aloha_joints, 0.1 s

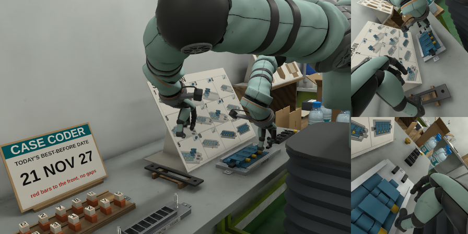R joints 83 13 -98 103 133 -130 -110, 284 -37 33, 2 0 -100, -5 -100 0, 23, tips 14 14 91, 13 63 92, 5 36 63. L joints 44 97 -55 126 124 -46 -29, 351 271 152, 0 -1 -100, -34 94 -1, 33, tips 13 -8 92, 13 -71 92, 5 -37 62. Torso joints 311. Base. Camera -141 850 395, 66 -71 -25, -74 -67 -5
[0.765, 1.686, -0.966, 2.206, 2.169, -0.805, -0.513, 0.41, 0.013, -0.008, 0.092, 0.013, -0.071, 0.092, 0.005, -0.037, 0.062, 1.445, 0.220, -1.716, 1.794, 2.315, -2.267, -1.914, 0.28, 0.014, 0.014, 0.091, 0.013, 0.063, 0.092, 0.005, 0.036, 0.063, 0.311, 0.000, 0.000, 0.000]

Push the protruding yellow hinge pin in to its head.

[0.766, 1.686, -0.966, 2.208, 2.166, -0.805, -0.509, 0.42, 0.013, -0.008, 0.093, 0.013, -0.071, 0.092, 0.005, -0.037, 0.062, 1.508, 0.293, -1.700, 1.835, 2.398, -2.218, -1.854, 0.54, 0.014, -0.001, 0.098, 0.013, 0.074, 0.099, 0.005, 0.036, 0.062, 0.311, 0.000, 0.000, 0.000]
